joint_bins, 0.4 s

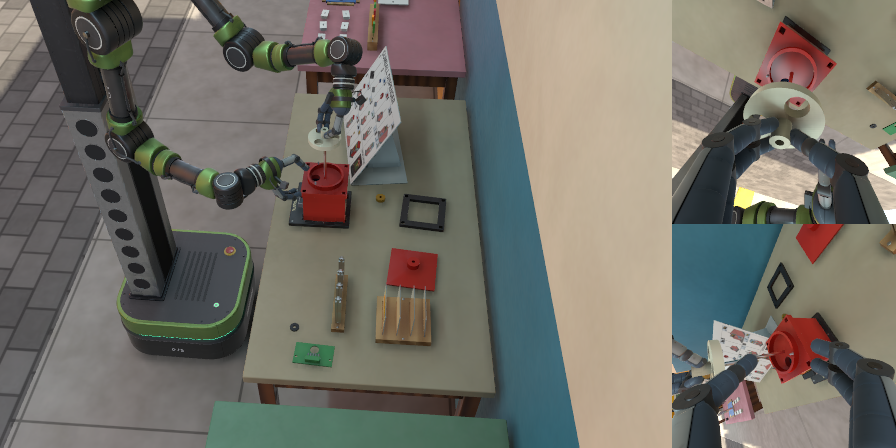R joints 28 -13 106 90 -73 81, 510 -216 256, 63 46 -62, -33 -56 -76, 58, tips 0 -38 145, 12 37 147, -12 37 146. L joints -22 36 76 36 -93 154, 573 -82 328, -35 -8 -93, 43 -90 -8, 9, tips 0 12 144, 12 -14 146, -12 -14 146. Torso joints 752. Base. Camera 727 -1545 1538, -6 67 -74, 100 8 0

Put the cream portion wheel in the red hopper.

128 128 128 128 128 128 117 128 128 128 128 128 128 128 128 128 128 127 127 127 130 126 0 128 128 129 128 128 127 128 128 128 128 128 128 128
